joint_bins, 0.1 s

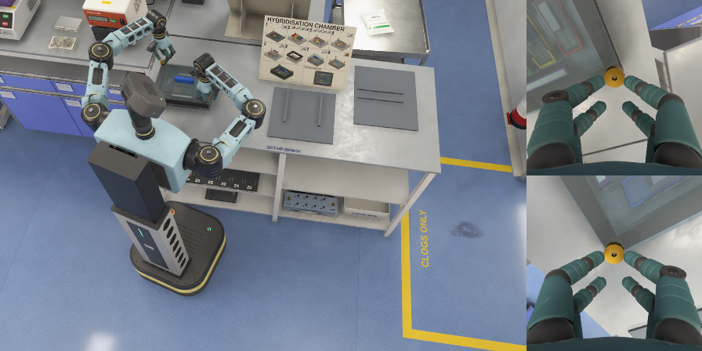R joints 85 16 -82 87 -95 96 -97, 473 -11 91, 0 0 -100, 97 -23 0, 22, tips 19 -19 131, 19 19 131, -19 18 131, -19 -19 131. L joints 100 34 -108 55 -76 85 102, 608 291 92, 0 0 -100, 14 99 0, 22, tips 19 19 131, 19 -19 131, -19 -18 131, -19 19 131. Torso joints 661. Base. Camera -601 -697 1660, 45 17 -88, 40 -92 3

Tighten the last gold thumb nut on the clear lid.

129 126 127 124 129 127 83 50 128 128 128 128 128 128 128 128 128 128 128 128 129 130 127 130 129 127 170 50 128 128 128 128 128 128 128 128 128 128 128 128 128 128 128 128
